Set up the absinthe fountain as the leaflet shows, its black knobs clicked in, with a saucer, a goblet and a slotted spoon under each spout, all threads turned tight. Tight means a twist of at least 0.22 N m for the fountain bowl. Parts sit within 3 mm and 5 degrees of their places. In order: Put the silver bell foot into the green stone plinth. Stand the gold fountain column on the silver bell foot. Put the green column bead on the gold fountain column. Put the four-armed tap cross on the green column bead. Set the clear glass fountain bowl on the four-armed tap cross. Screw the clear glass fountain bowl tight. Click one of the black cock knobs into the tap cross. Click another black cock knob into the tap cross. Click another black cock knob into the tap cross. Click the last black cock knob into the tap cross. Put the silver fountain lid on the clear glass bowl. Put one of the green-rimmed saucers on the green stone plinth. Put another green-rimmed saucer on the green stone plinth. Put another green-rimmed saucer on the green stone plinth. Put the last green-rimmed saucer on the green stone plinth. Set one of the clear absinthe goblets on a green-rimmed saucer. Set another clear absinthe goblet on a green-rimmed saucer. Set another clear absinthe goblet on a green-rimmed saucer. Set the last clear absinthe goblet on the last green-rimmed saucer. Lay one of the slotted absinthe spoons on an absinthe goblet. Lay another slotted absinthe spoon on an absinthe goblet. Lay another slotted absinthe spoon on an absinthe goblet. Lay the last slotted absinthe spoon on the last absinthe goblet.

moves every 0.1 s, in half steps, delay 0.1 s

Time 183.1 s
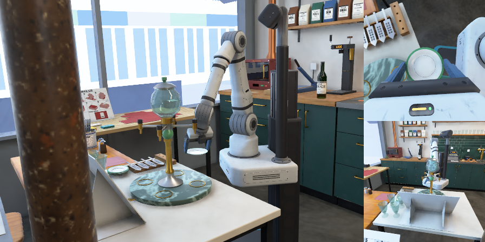C511 R514612618485586549595500530099e559486629

R526546378498472498500
R506536372498486498500
R488522372498504500500
R466496382498526500500
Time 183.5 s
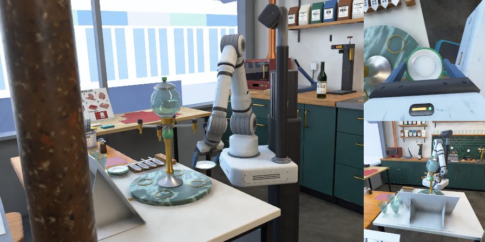C511 R518619594479586546591500542099e554492611

R455476399500538500500
R453464429498538498500
R463464461498528500500
R480474484500516500500
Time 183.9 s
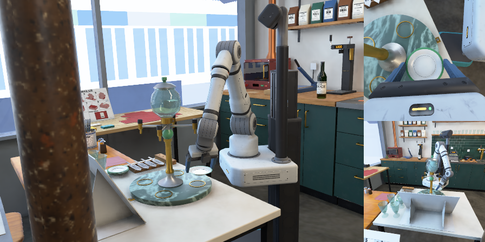C511 R511616577489586549597499523099e549496604

hold
hold
R500500500
hold
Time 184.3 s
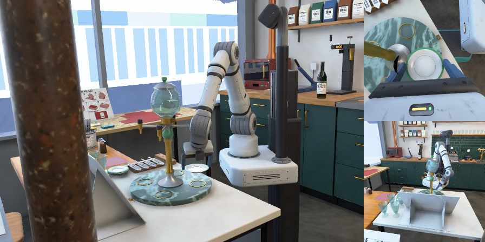C511 R508613575493586550599499516099e548497604

R500510500
R500530500
R500548500
R502558500500498502500
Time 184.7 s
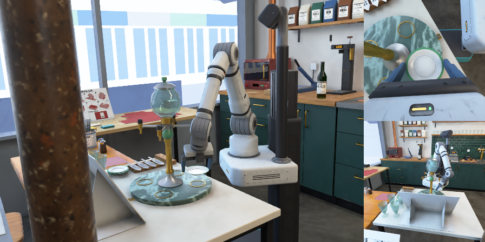C511 R508618575493586550599499516099e546499601

R502552500
R502540500498500500500
R500526500
R500518500
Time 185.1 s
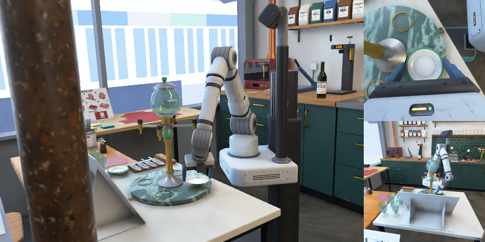C511 R509627575492587549599500516099e543502596

R500510500
hold
hold
R500500500
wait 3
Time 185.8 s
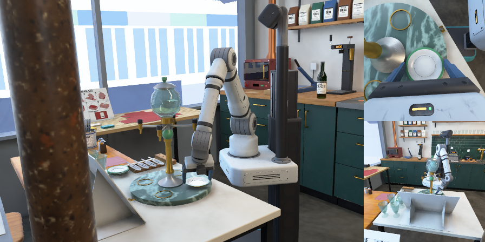C511 R509628575492587549599500516099e543503596

hold
hold
hold
hold
R500500500500500500511
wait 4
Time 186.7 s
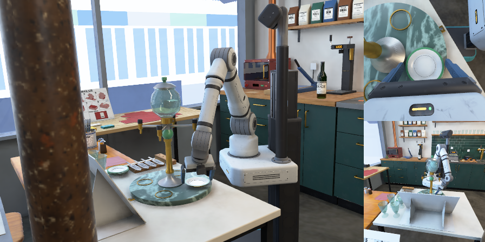C511 R509628575492587549599500516110e543503596

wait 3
R500478500
R506458504502498502500
R526450520506492502500
R551462539512486502500
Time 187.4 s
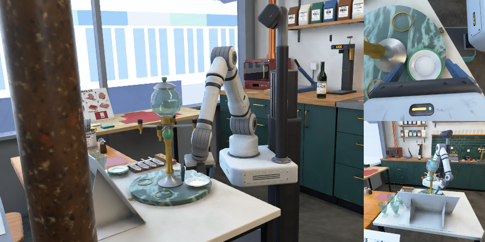C511 R509623575491586550599500517110e546499599

R567472565518484504500
R569478587520486506500
R550476607516490504500
R524472618510496502500
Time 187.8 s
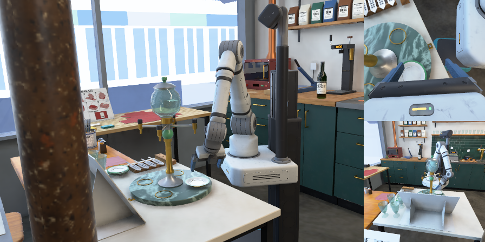C511 R522617589483580558596501527110e555493607

R494466620502500500500
R472464616498502498500
R456466611494504498500
R446468607492506498500
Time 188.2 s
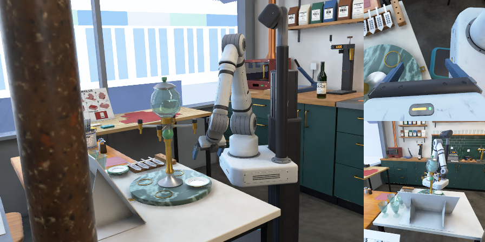C511 R520610613483579558596500528110e559486626

R437470601490504498500
R431472599490500496500
R425478593490498496500
R419484587490494498500
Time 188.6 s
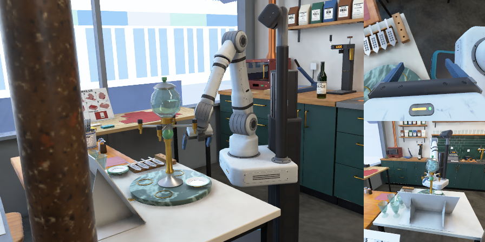C511 R508605633486584552597499526110e563484640

R409490579488488498500
R399496573488482498500
R387506558490474498500
R377512540494466498500
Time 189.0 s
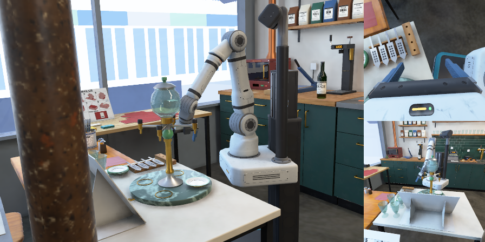C511 R490604648484589544594500534110e559484643

R370518518496460498500
R368520502498456500500
R368524484500454502500
R370524472502452502500
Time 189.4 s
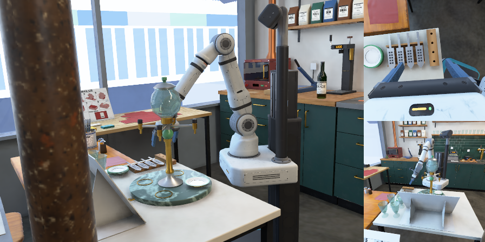C511 R465608651475590535581500559110e542488642

R371526464502452504500
R373528458502452504500
R375528452502450506500
R377530448504450506500
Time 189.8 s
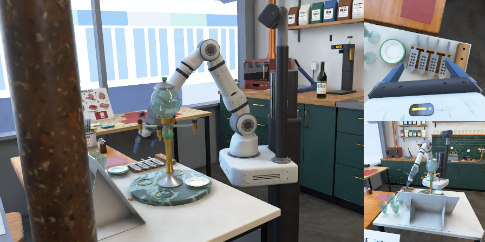C511 R443612645465589528561500579110e529493640

R383534448502452508500
R391536450502456506500
R415536461500464506500
R444532473500474504500
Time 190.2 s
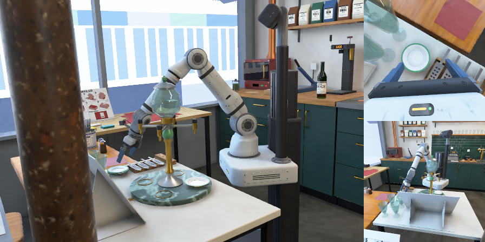C511 R419620634454588515530499595110e511505636

R472520486500486504500
hold
hold
hold
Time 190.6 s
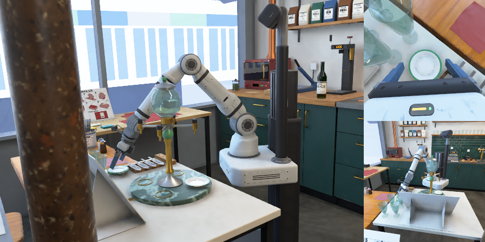C511 R413624631451587511521500598110e508507636

hold
R500516500
R500530500
R500534500
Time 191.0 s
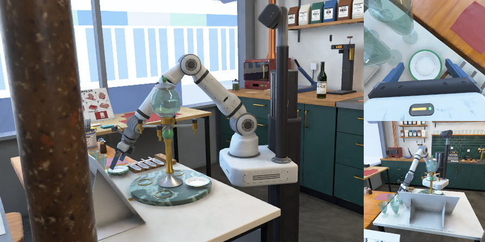C511 R413627631451587511522500598110e507509636

R500524500
R500512500
hold
hold
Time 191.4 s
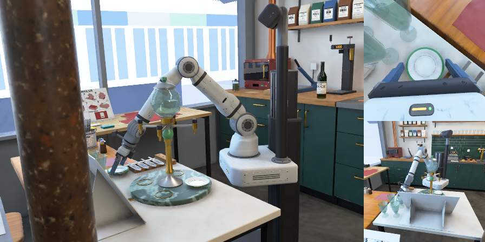C511 R413630631451587511522500598110e505510635

R502500502500500500460
R502500500500500500460
R500500500500500500460
R500498500500500500460
R500498500500500500490
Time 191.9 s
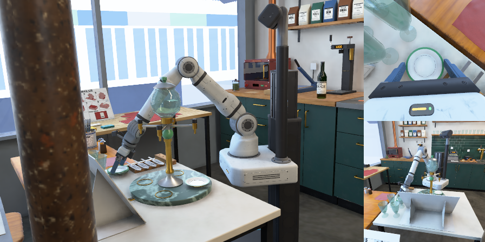C511 R414630631451587511522500598100e505510635

R500498500500500500490
R500500500500500500490
hold
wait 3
R500480500
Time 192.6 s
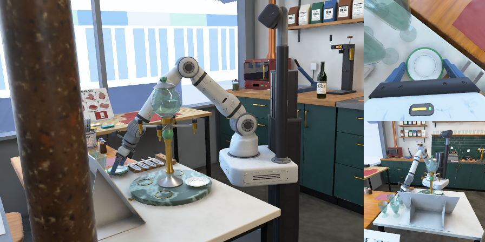C511 R413630631451587511522500598099e505510635

R500460500
R504430502500502500500
R508412502500508500500
R514390500500514500500
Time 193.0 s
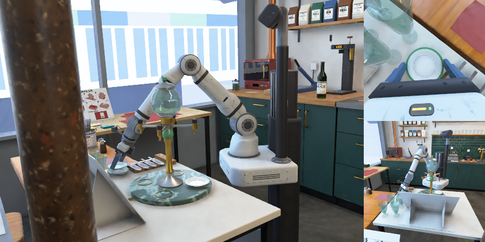C511 R414621632451587511522500597099e512505636

R520380496500520500500
R526374488500526500500
R528376478500528500500
R525382462500530500500
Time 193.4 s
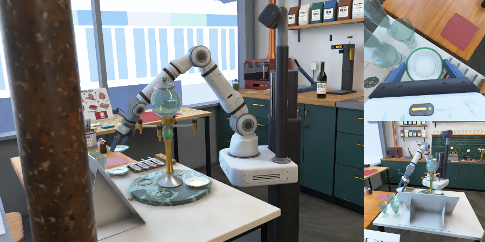C511 R418597630453587518537500593099e525496636

R521388446500528500500
R515398428500526500500
R511408414500522500500
R507420404500520500500
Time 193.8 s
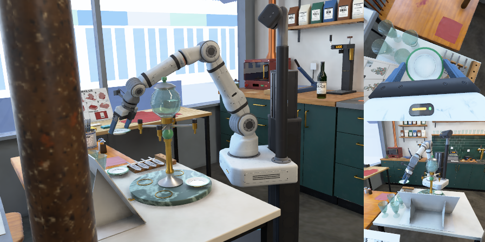C511 R422575618458587526553500585099e530494631

R505428396500516500500
R506438388500512500500
R508446384500510500500
R514456382
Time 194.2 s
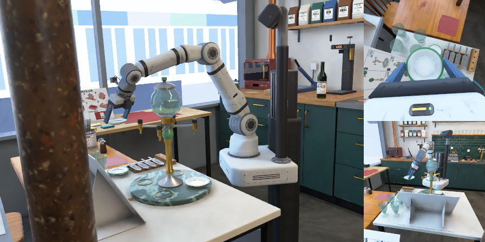C511 R423561597461587531562500579099e527498621

R520466380500504502500
R532480380500504502500
R542494381
R550512385498504500500
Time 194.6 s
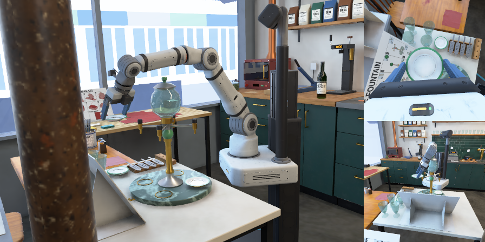C511 R428555573462586533565500576099e525504609

R556526391498504500500
R563542397500508500500
R565550401500508500500
R567560407500510500500
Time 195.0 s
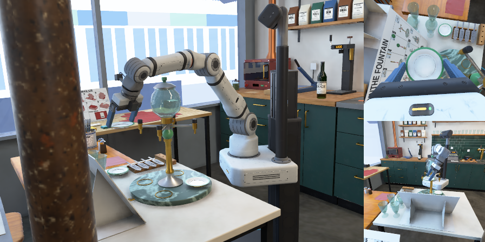C511 R440562551463586534568500573099e527510597

R567566417498512498500
R571578429500514498500
R571588445500514500500
R572598469500514500500
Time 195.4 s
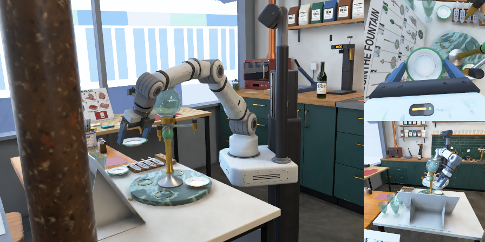C511 R453576535466587537574500567099e530516587

R568602495498514500500
R560602527498512500500
R553598553500510500500
R541590571500508498500
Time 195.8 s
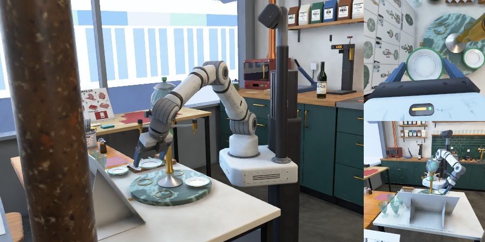C511 R466596536469586540580501561099e534514587

R531580578500508498500
R523560570
R517540554
R508520530
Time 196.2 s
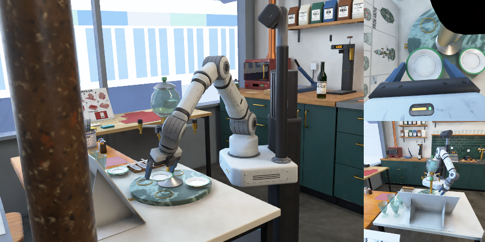C511 R472611550471587541582500557099e535510591

R502508512500502500500
hold
hold
hold
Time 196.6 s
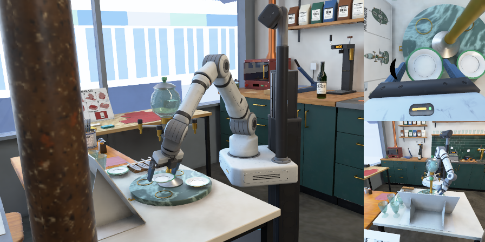C511 R473613553472587541583500556099e535509592

R502518500
R502538498
R502554498
R502556498
R502548500
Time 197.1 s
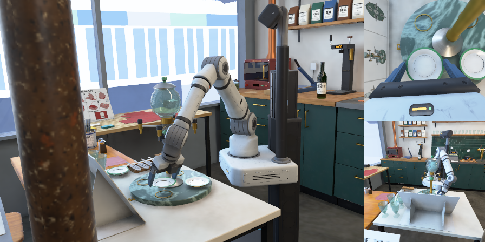C511 R473621552472586541583500556099e533513588

R502534500
R500520500
R500512502
R500506500
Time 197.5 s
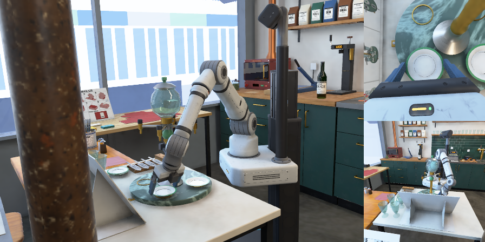C511 R474627552472587541583500556099e531516586

R500502500
hold
hold
R500500500500500500511
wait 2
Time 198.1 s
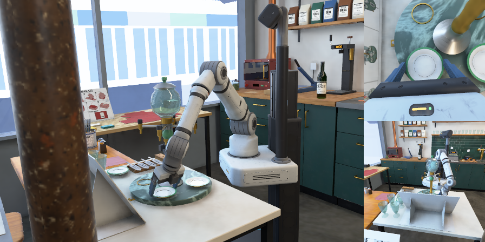C511 R474628552472586541583500556099e531516586

hold
hold
hold
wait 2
R500476500500498500500
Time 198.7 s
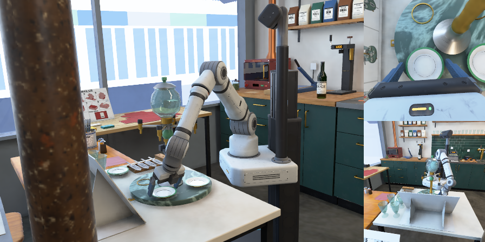C511 R474628552472587541583500556110e531516586

R498450494
R490426474500498500500
R479418450
R467414434502498502500
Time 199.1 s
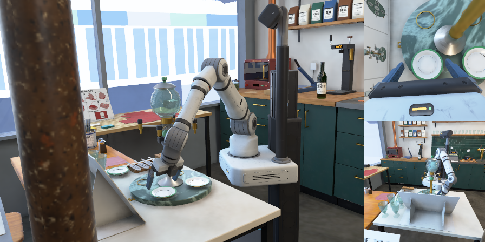C511 R472618549471587541582500557110e533513588

R459410431502496502500
R453404437500490500500
R447400447498484498500
R442396467498476498500
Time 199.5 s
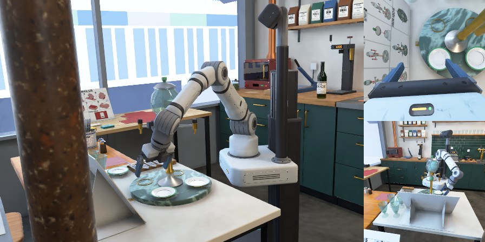C511 R462597535469587539578500563110e531517585

R436396485496470496500
R432396507494462494500
R432400525492456492500
R433408543494452492500
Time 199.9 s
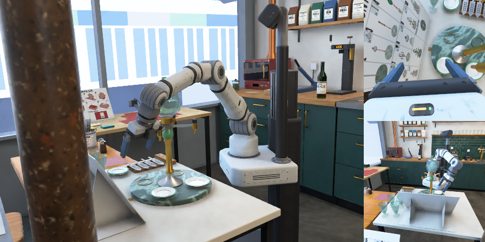C511 R451579534465589529563500577110e529515588

R433418555494448490500
R431432569494446488500
R433444581496446488500
R435464591498446488500
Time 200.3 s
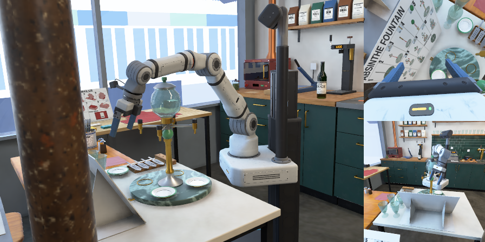C511 R436562548464593510528500596110e526506604

R439482597498446488500
R443502605500448490500
R452518607500452492500
R460534607502456496500
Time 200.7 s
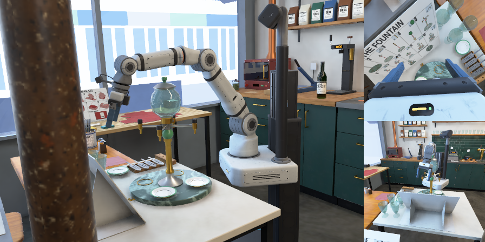C511 R424561568470595497492500600110e523502617

R463546605500458498500
R469556602500462502500
R473566600500464504500
R479572594498466506500
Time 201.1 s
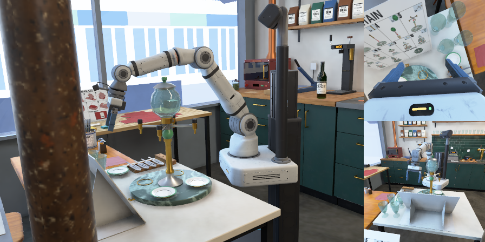C511 R418570586472595490469501595110e521500625

R483576592498468508500
R487582590496472510500
R491586586496472510500
R493588582494474510500
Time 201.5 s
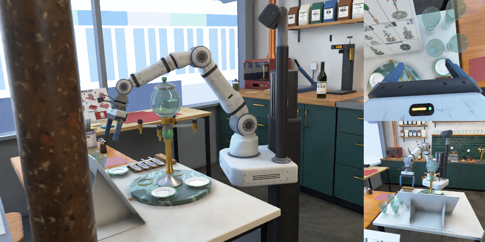C511 R415588607469593480447500585110e519500636

R493590578492474510500
R495594574492476510500
R497596570492478510500
R499598560492480510500
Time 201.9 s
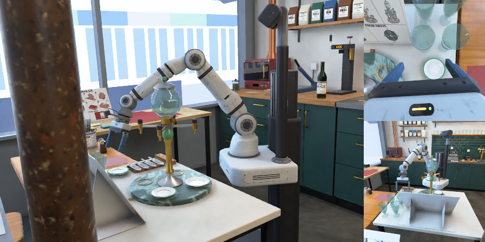C511 R414607622467589470434501575110e512503644

R499594550494482508500
R498580534496486506500
R500560518498490504500
R502532506
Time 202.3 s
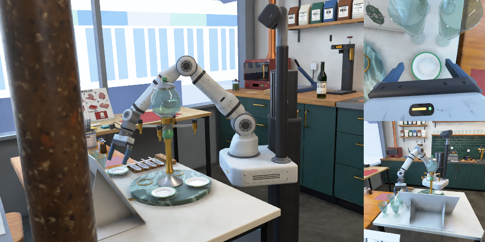C511 R414623630466587463426500568110e504510649

R502512500
hold
R500500500
hold
R500508500
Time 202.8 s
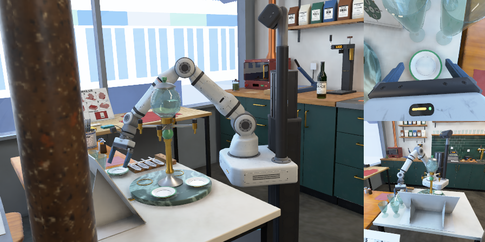C511 R414625630466587463426500567110e503511649

R500522502
R500532502
R500530502
R500518500
